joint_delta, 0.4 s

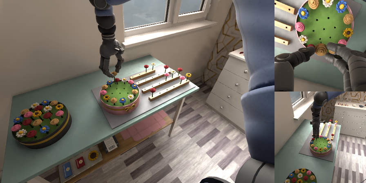R joints 125 24 -119 105 -69 26 46, 746 -81 194, 1 0 -100, -53 85 0, 26, tips 0 -25 176, 15 25 177, -15 23 177. Torso joints 574. Base. Camera 136 -29 596, 70 -22 -68, -30 -96 0

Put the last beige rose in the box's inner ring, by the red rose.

R478504495505510475503485t500510497i500490497m500493498 B500500500
